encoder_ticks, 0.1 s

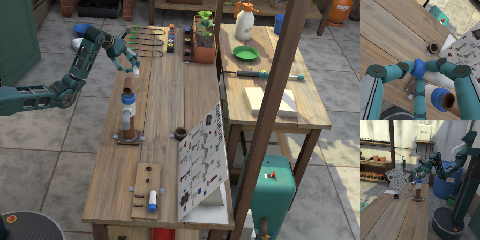R joints -52 62 84 11 -94 118, 513 487 316, 64 13 -76, 24 -97 3, 22, tips 0 -19 152, 17 10 151, -17 10 151. Torso joints 572. Base. Camera 813 -929 1253, -4 76 -65, 99 11 7
1458,2751,3009,2171,978,3390,22,0,-19,152,17,10,151,-17,10,151,572,0,0,2048

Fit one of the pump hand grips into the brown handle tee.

1421,2729,3033,2076,989,3471,7,0,7,137,-12,-9,130,11,-8,131,572,0,0,2048
